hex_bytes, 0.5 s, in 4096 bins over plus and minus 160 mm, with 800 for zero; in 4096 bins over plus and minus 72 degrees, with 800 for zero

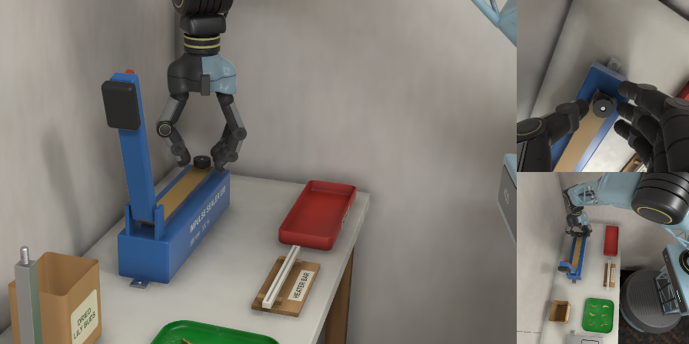R -80 498 1318, 1 100 0, 99 -1 16, 37, tips 0 -31 176, 30 28 178, 0 29 178, -30 28 178. Base. Camera 1428, 1 37 93, 100 -3 0

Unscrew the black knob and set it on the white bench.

81780A800807800DA2C21800800800800800800800800800800800800800800800
